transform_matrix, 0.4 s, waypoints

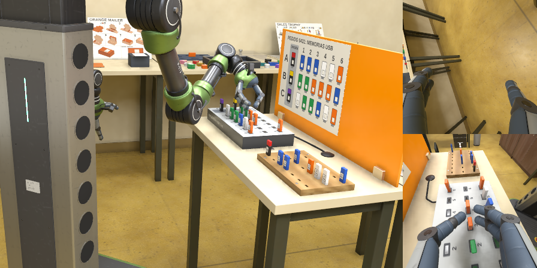R 492 -403 869, -65 -42 -63, -59 80 8, 14, tips 0 -16 145, 12 15 146, -12 15 146. L 510 221 700, 72 0 -69, -69 0 -72, 126, tips 0 75 145, 12 -74 147, -12 -74 147. Base. Camera -1029 -807 1263, 89 34 -31, 38 -93 5
right matrix: -0.474 -0.592 -0.652 0.492 -0.424 0.802 -0.420 -0.403 0.772 0.077 -0.631 0.869; gripper: 0.014; thumb: 0.000 -0.016 0.145; index: 0.012 0.015 0.146; middle: -0.012 0.015 0.146
left matrix: 0.000 -0.693 0.721 0.510 -1.000 -0.001 -0.001 0.221 0.002 -0.721 -0.693 0.700; gripper: 0.126; thumb: 0.000 0.075 0.145; index: 0.012 -0.074 0.147; middle: -0.012 -0.074 0.147
base: 0.000 0.000 0.000

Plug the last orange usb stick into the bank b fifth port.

right matrix: -0.475 -0.579 -0.663 0.363 -0.416 0.812 -0.410 -0.513 0.776 0.081 -0.626 0.878; gripper: 0.018; thumb: 0.000 -0.018 0.146; index: 0.012 0.017 0.147; middle: -0.012 0.017 0.146
left matrix: 0.000 -0.693 0.721 0.510 -1.000 -0.001 -0.001 0.221 0.001 -0.721 -0.693 0.700
